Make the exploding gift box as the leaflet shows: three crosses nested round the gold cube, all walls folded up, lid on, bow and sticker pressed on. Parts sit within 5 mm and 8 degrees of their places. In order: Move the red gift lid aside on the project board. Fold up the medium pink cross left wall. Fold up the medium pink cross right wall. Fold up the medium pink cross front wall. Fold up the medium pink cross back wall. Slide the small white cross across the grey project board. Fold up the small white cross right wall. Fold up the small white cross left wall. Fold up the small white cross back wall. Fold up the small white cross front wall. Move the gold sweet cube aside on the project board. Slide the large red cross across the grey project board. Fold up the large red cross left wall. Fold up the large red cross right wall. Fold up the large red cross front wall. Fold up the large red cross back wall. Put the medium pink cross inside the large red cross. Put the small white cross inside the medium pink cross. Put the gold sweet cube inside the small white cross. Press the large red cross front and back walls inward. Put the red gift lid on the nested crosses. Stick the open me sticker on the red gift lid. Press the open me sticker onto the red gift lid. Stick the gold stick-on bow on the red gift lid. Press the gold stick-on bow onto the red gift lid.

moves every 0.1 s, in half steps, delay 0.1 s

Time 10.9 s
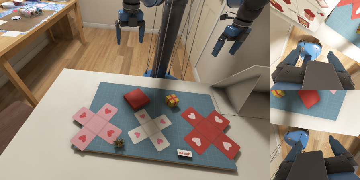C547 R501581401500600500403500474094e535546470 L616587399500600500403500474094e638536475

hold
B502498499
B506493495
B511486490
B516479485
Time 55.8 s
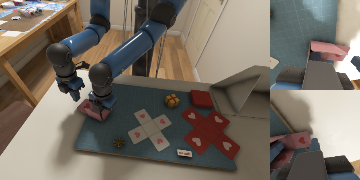C547 R443628351500600500409500541000e463573429 L475632337491599504409490541000e531547390

R504524498 L503504501517500536500
R505514497 L503504501516500534500
R511506494 L503504501516500534500
R511500494 L503504501513500527500
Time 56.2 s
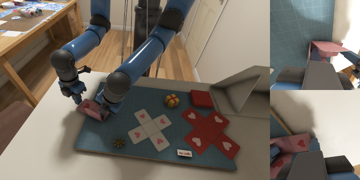C547 R444633351500600500409500541000e463573429 L475632337465593516416462539000e540552389

hold
R504494498
R504488498
R505476497
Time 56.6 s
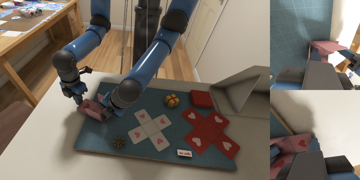C547 R445633351500600500409500541000e463573429 L476632336454587520421450536000e543552387

R511464494
R518456490
R525450487
R536456483498500492500
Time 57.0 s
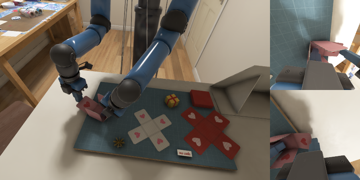C547 R447626350500600500409500541000e464572428 L476632336455587520421450536000e543552387

R543470479493500483500
R548488476489500476500
R552500474487500473500
R549506478486500471500
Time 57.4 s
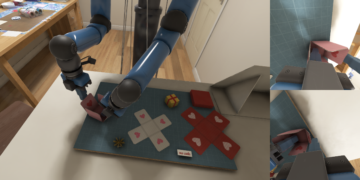C547 R456619346510599495410511541000e464572426 L476632336455587520421450536000e543552387

R541510482485500469500
R533514484489500476500
R528518485
R523518488
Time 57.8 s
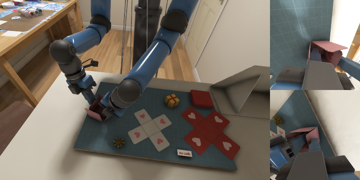C547 R465621342530594486414533539000e464572428 L476631336455587520421450536000e543552387

R516516491
R511512494499500498500 L510486497
R505510497 L530448488
R505512497504500507500 L546416479
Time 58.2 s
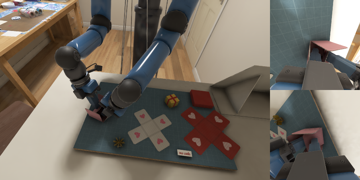C547 R469625340531594486415534539000e465572427 L477630336455587520421450536000e543553388

R510518497510500522500 L552408478
R511524496516500533500 L554426477
R510528497516500534500 L554454477
R505522497512500530500 L541478482
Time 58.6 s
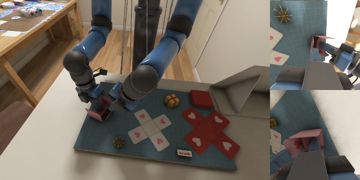C547 R471629339518598492411519541000e467571423 L487613331455587520421450536000e551558390

R500510500510500522500 L518492490
R498500501507500512500
hold
hold
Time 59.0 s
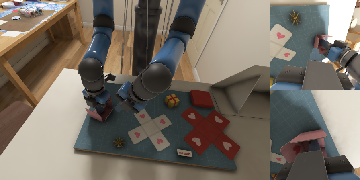C547 R472631338500600500409500542000e470569418 L493610329455587520421450536000e553558389

hold
hold
hold
hold
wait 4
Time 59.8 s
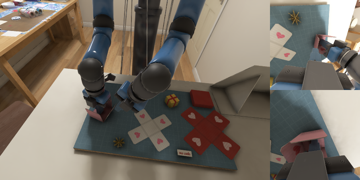C547 R472631338500600500409500542000e470569418 L493610329455587520421450536000e553558389

hold
hold
hold
hold
R500502500
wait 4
R493486504
R484470509
R474466512
R469470515
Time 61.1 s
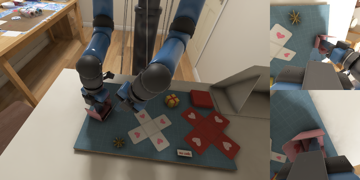C547 R470628339500600500409500542000e469570419 L493610329455587521421450536000e553558389

R466482516
R463492516
R466492516
R469490515 L505502497499502498540
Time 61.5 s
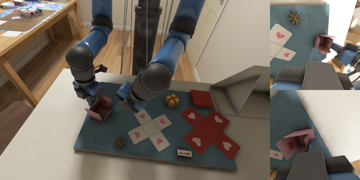C547 R462624343500600500409500542000e467571422 L493610329455587520421450536000e553558389

R476492515 L526520486487518489540
R483494519 L550538470472534479540
R484494520 L560544465468542474540
R484494520 L561544462470544471540
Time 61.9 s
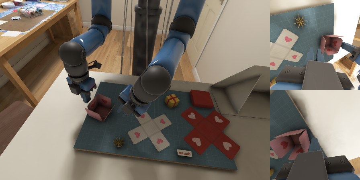C547 R457622346500600500409500542000e466572425 L498614326465592517423461551020e552557388

R484494520 L561544462474544469534
R486494519500498500500 L558544464476544468500
R488496516 L548536471481536474500
R491498512 L534524479488526479500
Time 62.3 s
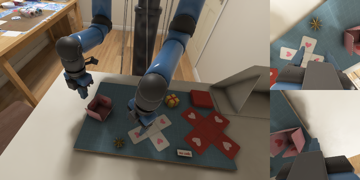C547 R453621351500600500409500541000e465573429 L512625317490599505440490580069e551555386

L519512489493514488500
hold
R500498500 L500500500
L498500501500500500500
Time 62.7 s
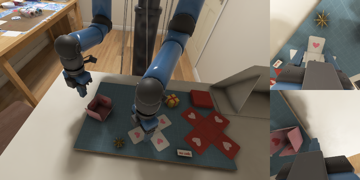C547 R452621352500600500409500541000e465573430 L517628315500600500450500587069e550554386

hold
hold
hold
L500514500
L500528500
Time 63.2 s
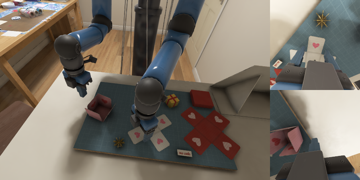C547 R452620352500600500409500541000e465573430 L516628315500600500450500587069e550554386

L498524501
L498514501
hold
L500502500
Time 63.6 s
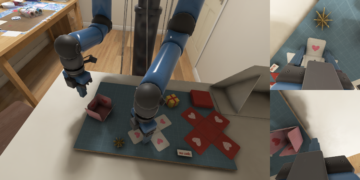C547 R452620352500600500409500541000e465573430 L516633315500600500450500587069e549553384

hold
hold
L500502500500500500484
hold
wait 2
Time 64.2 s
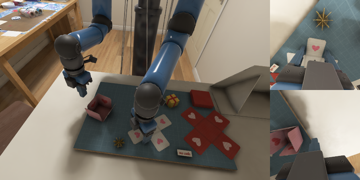C547 R452620352500600500409500541000e465573430 L516633315500600500450500587069e549553384

hold
hold
L501502502
L500502512500492500496
L495500523500484500500
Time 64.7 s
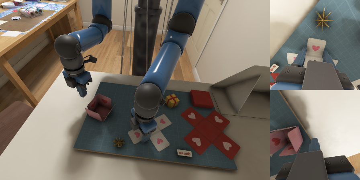C547 R452620352500600500409500541000e465573430 L516633315500600500450500587057e549553384

L492500539500474500500
L491500546500468500500
L491500550500464500500
L490500553502464499500
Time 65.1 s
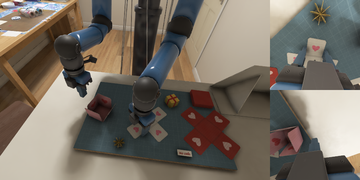C547 R452620352500600500409500541000e465573430 L514633322500600499435500576056e551559392

L492500552502464499500
L490500553500464500500
L482500555500466500500
L473500556500466500500
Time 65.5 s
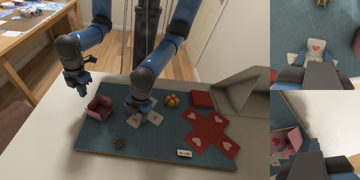C547 R452620352500600500409500541000e465573430 L512633334500600500417500555056e553565402

L466500555500466500500
L460500556501466502500
L458500557501466502500
L459500559500468500500
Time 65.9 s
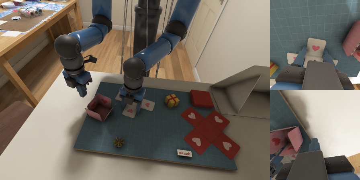C547 R452620352500600500409500541000e465573430 L505633346500600500405500531056e553568410

L467500548500474500500
L477500533502482499510
L489500517503490501506
L496500505501498502500
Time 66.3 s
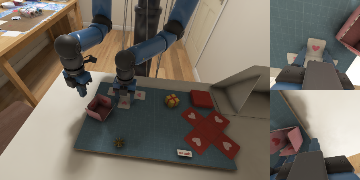C547 R452620352500600500409500541000e465573430 L498633357501600500401501512056e552569414

L500500500
hold
hold
hold
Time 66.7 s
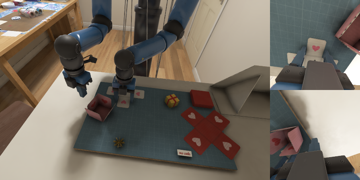C547 R452620352500600500409500541000e465573430 L497633357500600500401500511062e552569415

hold
L500484500
R499496498500496500500 L501472502499500503460
R494478485500472500500 L505476509501500511460
R495460473500448500500 L511486517504500523460
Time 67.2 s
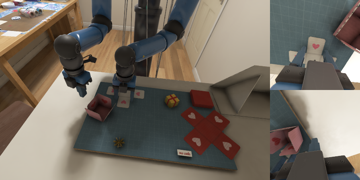C547 R452620352500600500407500537000e465573430 L497629357498600500401498511062e553570415

R513456477500438500500 L515488519504500528500
R535462485500434500500 L513486520502500529460
R556468494499434503500 L513484520503500530460
R572474502498436501500 L512482521505500529500
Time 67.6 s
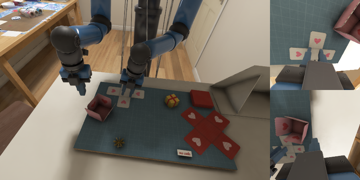C547 R458610347500600500401500483000e466572424 L501625362474597503404474510022e564574424

R585484506500436500500 L512482521504500528500
R591494507500436500500 L512484521504500528500
R593506508502436499500 L513488520505500529500
R591516505502436499500 L512492518503500530500
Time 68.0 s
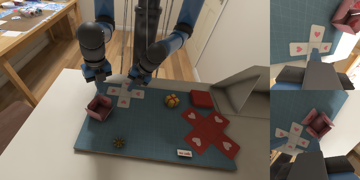C547 R475608348500600499418499443000e470572425 L503622366456590505411456510000e570575430

R585528497500434500500 L512496518502500529500
R575538491500434500500 L512502521504500528500
R557552483500436500500 L512512521504500528500
R539562472499438498500 L511518519504500528500
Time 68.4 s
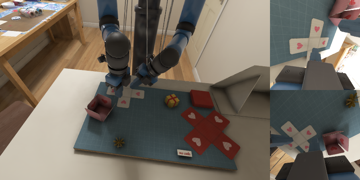C547 R493615348499600500456500410000e475571424 L506622371438578507423437508000e575576438

R519560472501450497500 L509518516504500523500
R503548473500464500500 L507516512501500515500
R498526483500482500500 L503510505500500509500
R499506494499496498500
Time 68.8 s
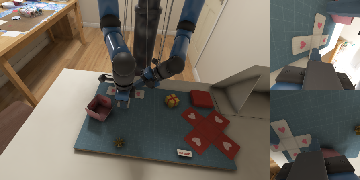C547 R497627342499600501489501401000e477569419 L507626374427567508433426507000e577576443

L501500502
hold
hold
hold
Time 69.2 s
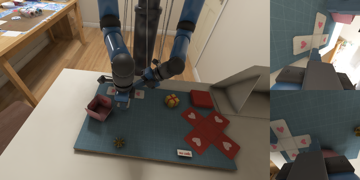C547 R497627342500600500489500401000e477569419 L507626374426567508434425507000e578576444

R499516503 L489516501
R500532504 L480530504
R500528504 L484528504
R500516504 L494518501
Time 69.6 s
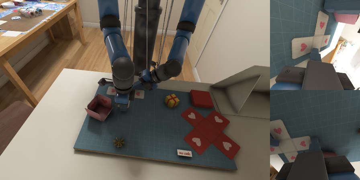C547 R497632342500600500489501401000e477569419 L505631375426567508434426507000e577576442

R500508509 L500508500
R502502512
R501502511
R501500506 L502508499
